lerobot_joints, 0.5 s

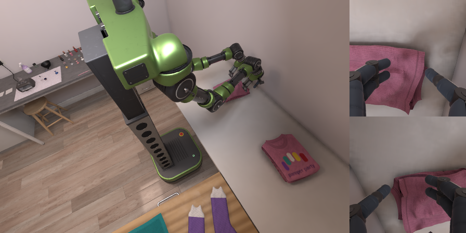R joints -14 28 75 -13 -71 -158, 666 -95 92, -10 0 -100, -99 14 10, 58, tips 0 -38 146, 12 37 146, -12 37 146. L joints -15 31 68 -7 -65 -168, 679 76 76, -11 1 -99, 99 -6 -11, 58, tips 0 38 146, 12 -37 147, -12 -37 147. Torso joints 654. Base. Camera -40 -626 1009, 12 54 -83, 89 -43 -15
{"right_j1.pos": -14.1, "right_j2.pos": 28.0, "right_j3.pos": 75.1, "right_j4.pos": -13.4, "right_j5.pos": -71.2, "right_j6.pos": -157.5, "right_grip.pos": 46, "right_thumb_x.pos": 0.0, "right_thumb_y.pos": -37.9, "right_thumb_z.pos": 145.5, "right_index_x.pos": 11.5, "right_index_y.pos": 36.8, "right_index_z.pos": 146.4, "right_middle_x.pos": -11.5, "right_middle_y.pos": 36.9, "right_middle_z.pos": 146.3, "left_j1.pos": -14.7, "left_j2.pos": 30.7, "left_j3.pos": 68.0, "left_j4.pos": -7.3, "left_j5.pos": -65.4, "left_j6.pos": -167.7, "left_grip.pos": 46, "left_thumb_x.pos": 0.0, "left_thumb_y.pos": 38.0, "left_thumb_z.pos": 145.7, "left_index_x.pos": 11.5, "left_index_y.pos": -36.6, "left_index_z.pos": 146.6, "left_middle_x.pos": -11.5, "left_middle_y.pos": -37.2, "left_middle_z.pos": 146.9, "t1.pos": 654.1, "forward.pos": 0.0, "left.pos": 0.0, "turn_left.pos": 0.0}

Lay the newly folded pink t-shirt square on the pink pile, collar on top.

{"right_j1.pos": -16.1, "right_j2.pos": 31.8, "right_j3.pos": 63.9, "right_j4.pos": -12.1, "right_j5.pos": -64.6, "right_j6.pos": -157.8, "right_grip.pos": 46, "right_thumb_x.pos": 0.0, "right_thumb_y.pos": -37.7, "right_thumb_z.pos": 145.1, "right_index_x.pos": 11.5, "right_index_y.pos": 36.5, "right_index_z.pos": 146.6, "right_middle_x.pos": -11.5, "right_middle_y.pos": 37.2, "right_middle_z.pos": 146.4, "left_j1.pos": -14.4, "left_j2.pos": 32.8, "left_j3.pos": 62.0, "left_j4.pos": -7.1, "left_j5.pos": -62.1, "left_j6.pos": -167.5, "left_grip.pos": 46, "left_thumb_x.pos": 0.0, "left_thumb_y.pos": 38.3, "left_thumb_z.pos": 145.7, "left_index_x.pos": 11.5, "left_index_y.pos": -36.9, "left_index_z.pos": 146.7, "left_middle_x.pos": -11.5, "left_middle_y.pos": -37.2, "left_middle_z.pos": 146.9, "t1.pos": 654.2, "forward.pos": 0.1, "left.pos": 0.0, "turn_left.pos": 0.0}
